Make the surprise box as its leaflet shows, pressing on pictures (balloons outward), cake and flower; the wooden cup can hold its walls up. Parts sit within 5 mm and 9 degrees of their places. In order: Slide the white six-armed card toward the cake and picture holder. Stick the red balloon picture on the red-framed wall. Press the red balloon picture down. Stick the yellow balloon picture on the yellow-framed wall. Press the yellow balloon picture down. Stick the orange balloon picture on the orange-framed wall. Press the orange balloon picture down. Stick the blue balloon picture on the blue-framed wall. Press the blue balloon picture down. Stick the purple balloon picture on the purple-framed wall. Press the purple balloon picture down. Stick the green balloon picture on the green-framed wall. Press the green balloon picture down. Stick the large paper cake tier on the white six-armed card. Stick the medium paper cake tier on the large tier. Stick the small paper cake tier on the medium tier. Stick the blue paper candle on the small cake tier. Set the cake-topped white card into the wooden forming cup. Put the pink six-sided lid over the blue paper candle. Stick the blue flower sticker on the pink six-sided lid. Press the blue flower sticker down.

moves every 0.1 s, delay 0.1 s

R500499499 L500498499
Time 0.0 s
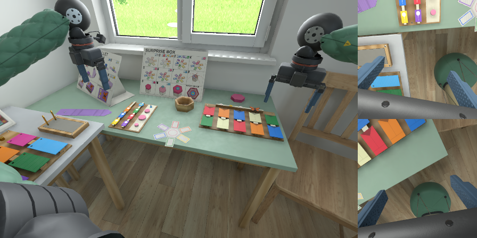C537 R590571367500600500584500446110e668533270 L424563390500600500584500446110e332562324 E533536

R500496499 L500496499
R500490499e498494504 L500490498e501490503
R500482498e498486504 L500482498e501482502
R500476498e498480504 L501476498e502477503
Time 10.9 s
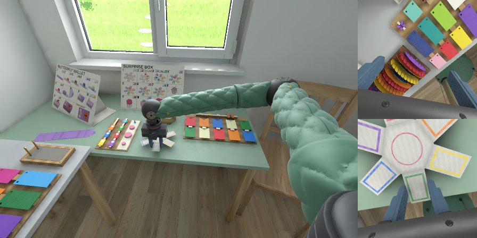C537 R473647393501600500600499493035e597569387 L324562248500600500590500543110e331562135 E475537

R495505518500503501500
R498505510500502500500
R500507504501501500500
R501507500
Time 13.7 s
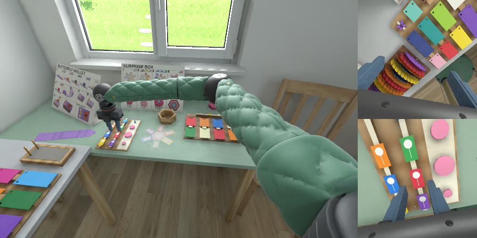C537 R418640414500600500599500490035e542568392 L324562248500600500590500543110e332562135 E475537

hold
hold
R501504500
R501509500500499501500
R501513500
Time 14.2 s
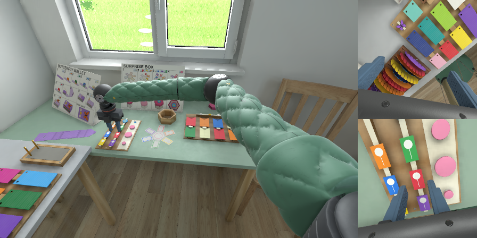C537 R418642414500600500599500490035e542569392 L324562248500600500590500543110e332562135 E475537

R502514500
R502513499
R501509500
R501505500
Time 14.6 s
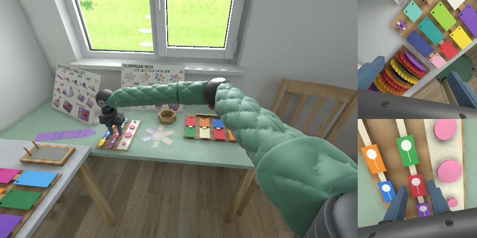C537 R418648414500600500600500491035e542572392 L324562248500600500590500543110e332562135 E475537

R501502499
hold
R501499499500500500483
hold
hold
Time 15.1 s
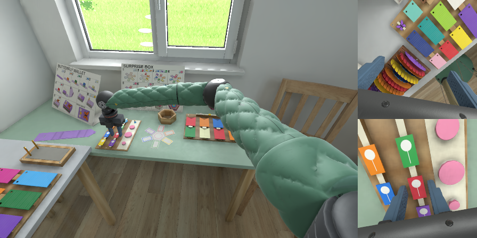C537 R418649414500600500600500491035e541573391 L324562248500600500590500543110e332562135 E475537

hold
R501498500
hold
R501497500500500500494
R501493500
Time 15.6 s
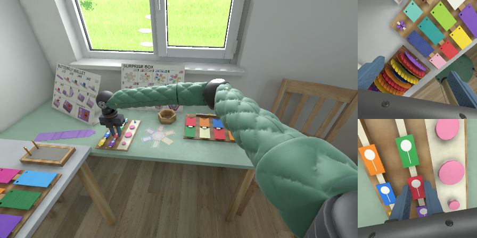C537 R418649414500600500600500491023e541573391 L324562248500600500590500543110e332562135 E475537

R502487500
R508482501
R515480504
R527484509
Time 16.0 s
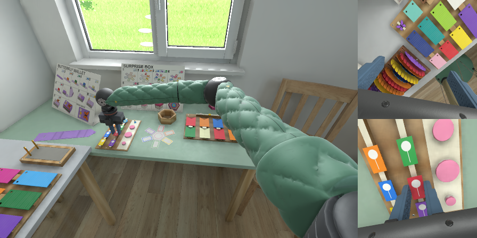C537 R419645414500600500600500491023e543571392 L324562248500600500590500543110e332562135 E475537

R538492513
R546497515
R549498516499501500500
R550499516
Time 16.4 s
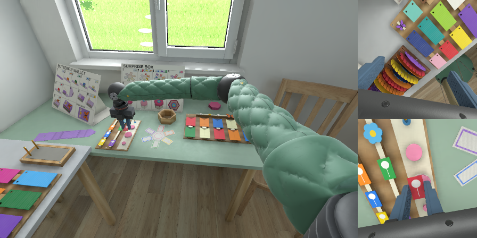C537 R434641420500600500600501491023e557569393 L324562248500600500590500543110e332562135 E475537

R551499516
R550499516
R550499516e535495495
R547502516500501500500e530496495
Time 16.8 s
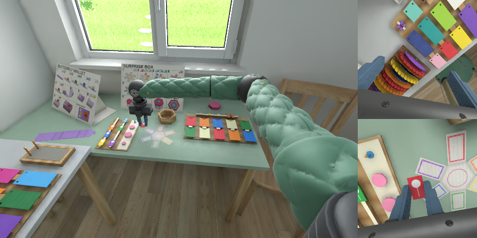C537 R458641428499600500599500490023e580567391 L324562248500600500590500543110e332562135 E475537

R542504514e527501494
R532509510
R519509506
R509509502
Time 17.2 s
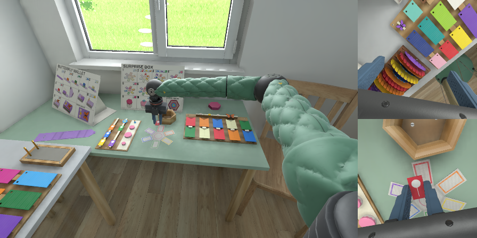C537 R472644433499600500599501489023e589567389 L324562248500600500590500543110e331562135 E475537

R504506501
R501502500
hold
hold
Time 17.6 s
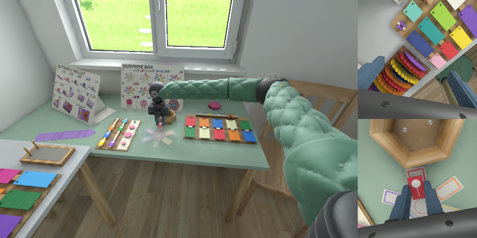C537 R474647434500600500599500489023e591569388 L324562248500600500590500543110e332562134 E475537

hold
R501503500500501500500
R502507499
R502509499501501500500
R502509499
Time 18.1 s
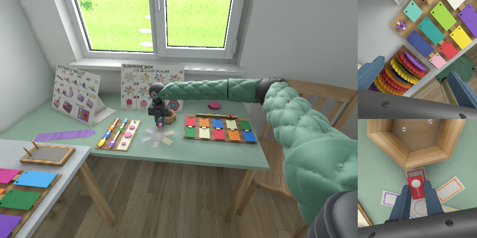C537 R475649434500600499599500488023e590569388 L324562248500600500590500543110e332562135 E475537

R502508499
R501507499
hold
R501501499500500500510
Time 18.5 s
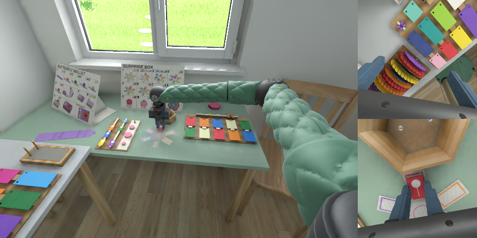C537 R475653434500600500599500487023e590571388 L324562248500600500590500543110e332562135 E475537

hold
R501499500
hold
hold
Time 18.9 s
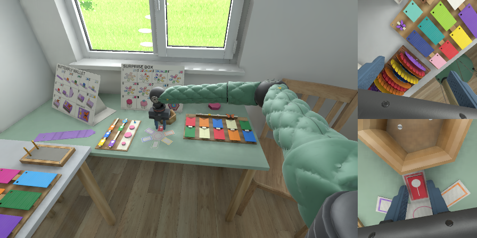C537 R475653434500600500599500487033e590572388 L324562248500600500590500543110e332562135 E475537

R501496499
R499493500
R491494501
R484497502
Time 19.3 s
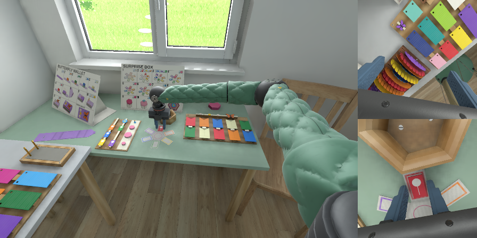C537 R474652434500600500599500487033e590571388 L324562248500600500590500543110e332562135 E475537

R487501501
R496503500
R502503500
R502502500
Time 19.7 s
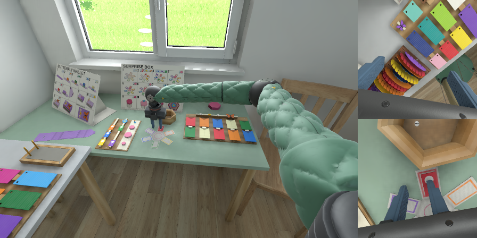C537 R470653434500600500599500487033e586572389 L324562248500600500590500543110e332562134 E475537

hold
R501501499
hold
hold
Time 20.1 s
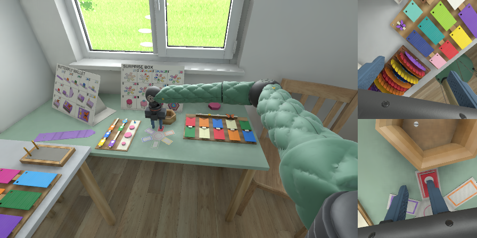C537 R470653435500600500599500487033e585572389 L324562248500600500590500543110e332562135 E475537

R501493499
R500484498500500500503
R495474496
R487470493
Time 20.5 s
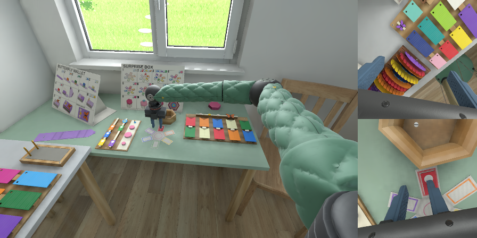C537 R470650434500600500599500487033e586571389 L324562248500600500590500543110e332562134 E475537

R475478487
R464488481
R456495477e459499507
R453497476500499500500
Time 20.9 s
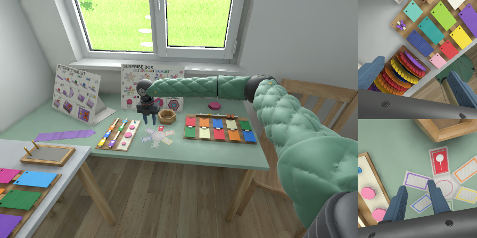C537 R459641429500600500599500487036e578568391 L324562248500600500590500543110e332562135 E475537

R451498475
R453498476
R453498475500499501500
R452498474
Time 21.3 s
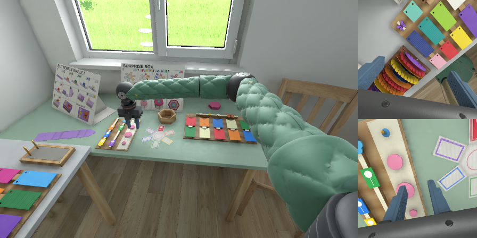C537 R438641418501600500599499488036e561567393 L324562248500600500590500543110e332562135 E475537

R453498475
R453498476
R456498477
R460497479500499500500
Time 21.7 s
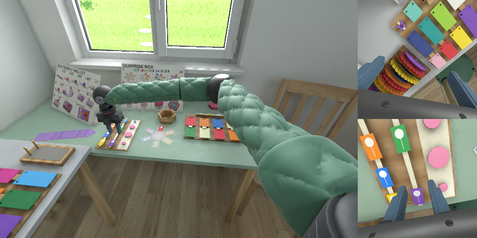C537 R417640408500600500599500489036e542569392 L324562248500600500590500543110e332562135 E475537

R472497485
R484498490
R494499496
hold
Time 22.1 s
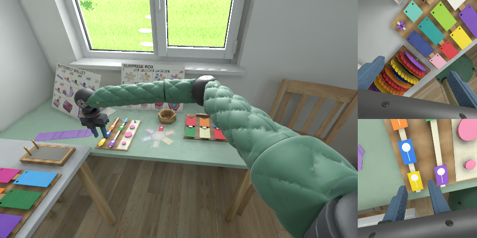C537 R404640401501600500599499490036e529569390 L325562248500600500590500543110e332562135 E475537

hold
hold
R501503499
R501509499500499501500
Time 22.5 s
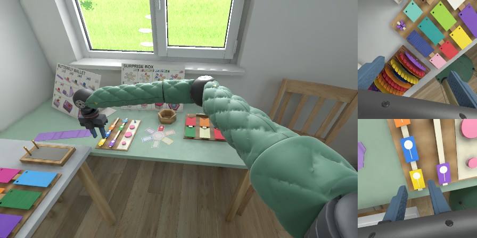C537 R403640400500600500599500490036e528570390 L325562248500600500590500543110e332562135 E475537

R502513500
R502514500
R501512499
R501509499
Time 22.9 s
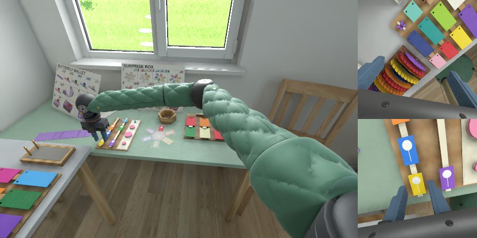C537 R403647400500600500600500491036e528573389 L325562248500600500590500543110e332562135 E475537

R501505500
R501502500500500500482
hold
hold
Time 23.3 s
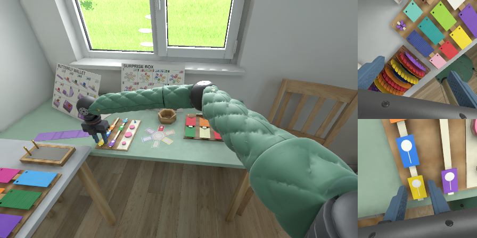C537 R403649400500600500600500491033e528574389 L325562248500600500590500543110e332562135 E475537

hold
R501497500
R501493499500500500494
R503487499500501500500
R509482500500505500500
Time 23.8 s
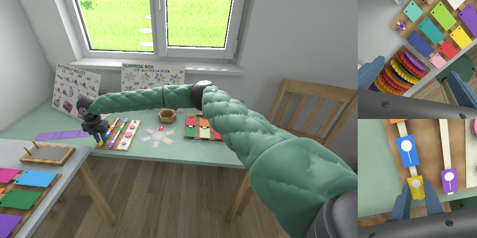C537 R403647400500600500600500491023e529573389 L325562248500600500590500543110e332562135 E475537

R518481501500512500500
R532485503500523500500
R546491504500533500500
R556496505500539500500
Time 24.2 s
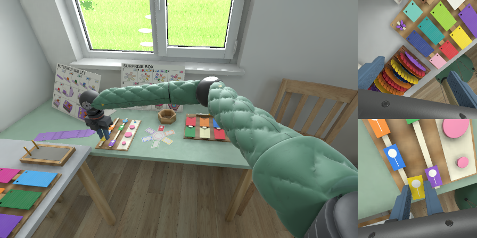C537 R411641401500600500596500471023e537571391 L325562248500600500590500543110e332562135 E475537

R559498505499542500500e552502502
R562499505499545500500e554501500
R560499504500544500500
R562500505500545500500
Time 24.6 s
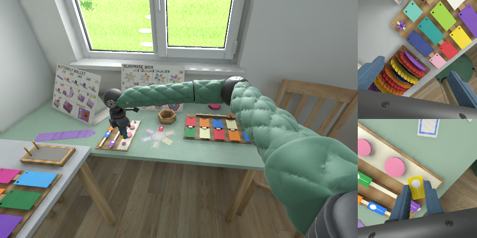C537 R435641403499600500561500420023e561571393 L324562248500600500590500543110e332562135 E475537

R561499505499544500500
R561500505499545500500
R560499505500544499500
R557501505500541499500e545499487
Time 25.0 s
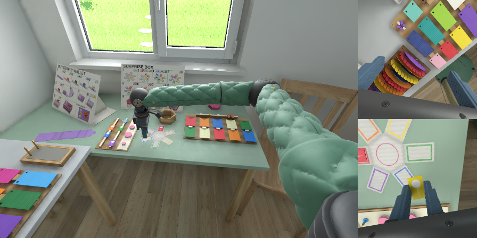C537 R462641406499600500496500400023e587572389 L324562248500600500590500543110e332562135 E475537

R552505504500537500500
R538508503500527500500
R523510502499517500500
R510508501499508500500
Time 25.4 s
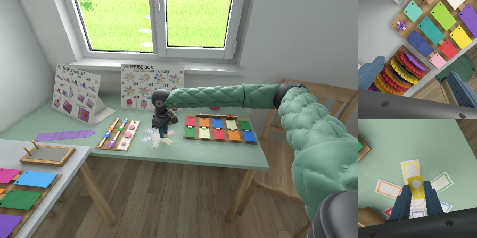C537 R483644408499600500446500416023e606572383 L324562248500600500590500543110e331562135 E475537

R504506500500502500500
R501503499
R501500499
hold
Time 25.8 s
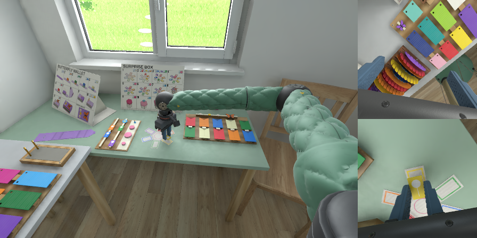C537 R485647408500600500440500420023e608574382 L324562248500600500590500543110e331562135 E475537

hold
R501502500
R501507500
R501510500
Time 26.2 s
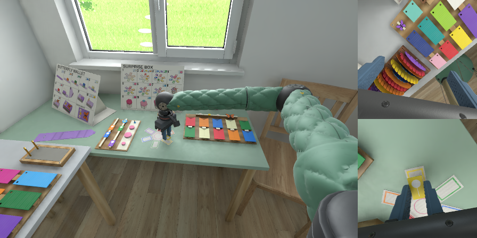C537 R485647408500600500440500420023e608574382 L324562248500600500590500543110e331562135 E475537

R501509500
R501508500
R501507500
R501504500
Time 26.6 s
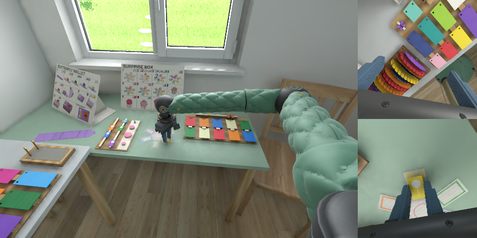C537 R485652408500600500440500420023e607576382 L324562248500600500590500543110e331562135 E475537

R501501499500500500510
R501500499
hold
hold
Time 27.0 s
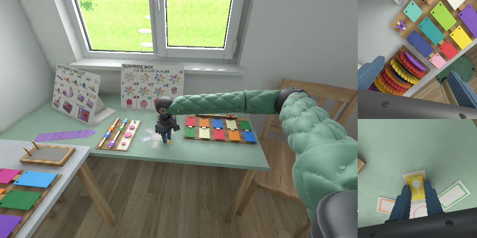C537 R485653408500600500440500420029e607577382 L324562248500600500590500543110e331562135 E475537

R501498500
R501496500
R500494498
R495494491
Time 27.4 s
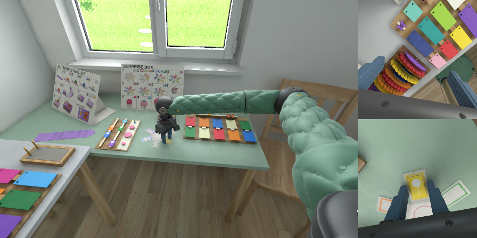C537 R485653409500600500440500420033e607576382 L324562248500600500590500543110e331562135 E475537

R490497486
R493501490
R497503495
R500503499
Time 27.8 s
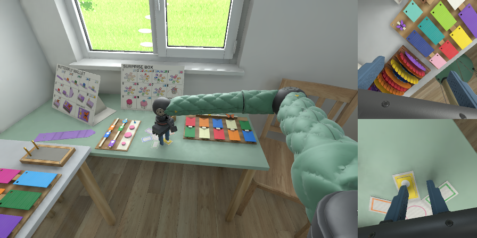C537 R482652405500600500440500420033e605577382 L324562248500600500590500543110e332562135 E475537

R501503500
hold
hold
hold
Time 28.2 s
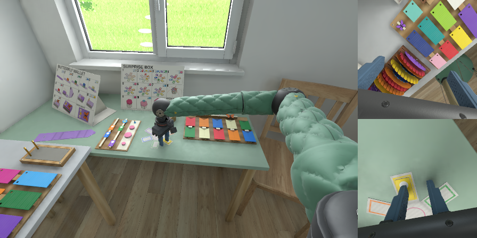C537 R482653405500600500440500420033e605577383 L324562248500600500590500543110e331562135 E475537

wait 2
R501493499
R500484500500501500503e497491503
R494474502500503500500
R486471504500505500500
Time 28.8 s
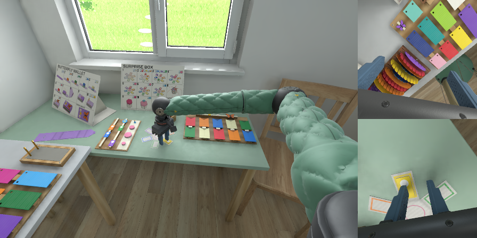C537 R482650404500600500439500421033e605575383 L324562248500600500590500543110e331562135 E475537

R472477509500511500500
R459488514500516500500
R450495517500519500500
R447497518500520500500
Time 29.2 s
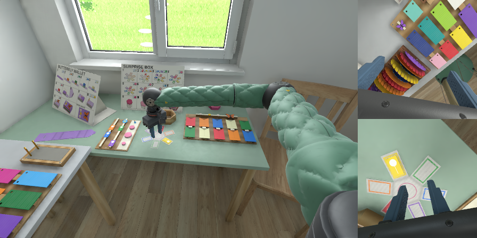C537 R470641409500600500427500431036e593574387 L324562248500600500590500543110e331562135 E475537

R445497519501521500500
R446497518501521501500
R445497518501522501500e436502506
R446498519501521500500
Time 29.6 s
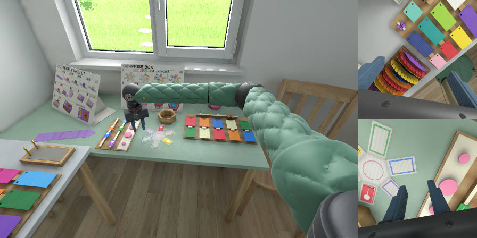C537 R443641417500600499408500461036e563576392 L324562248500600500590500543110e332562135 E475537

R445497519501521500500
R446498518501521501500
R450498517501520501500
R454498515501518501500
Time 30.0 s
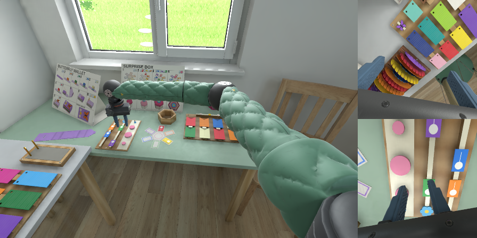C537 R419640426500600499400500492036e537576390 L324562248500600500590500543110e332562135 E475537

R468498511501513501500
R481498507501508500500
R492498504501504500500
hold
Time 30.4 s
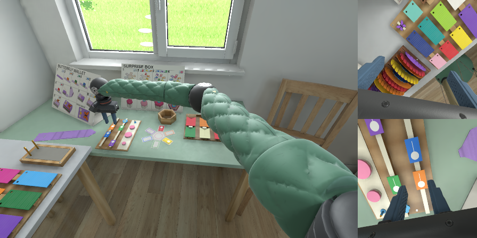C537 R407640430501600499400501509036e526576388 L325562248500600500590500543110e333562135 E475537

hold
hold
R501504500
R501510500
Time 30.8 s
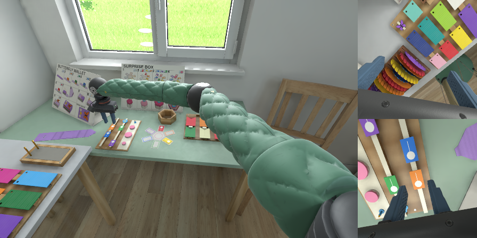C537 R406640430500600500400500510036e525576388 L325562248500600500590500543110e332562135 E475537

R501513500
R502514500
R502513500
R501509500
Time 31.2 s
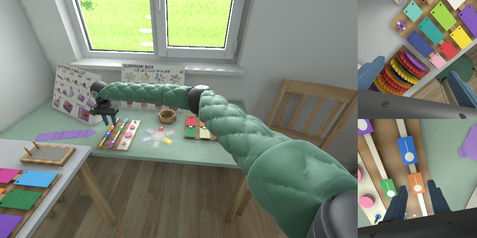C537 R406646430500600500400500510036e525578388 L325562248500600500590500543110e332562135 E475537

R501504500
R502502499500500501482
hold
hold
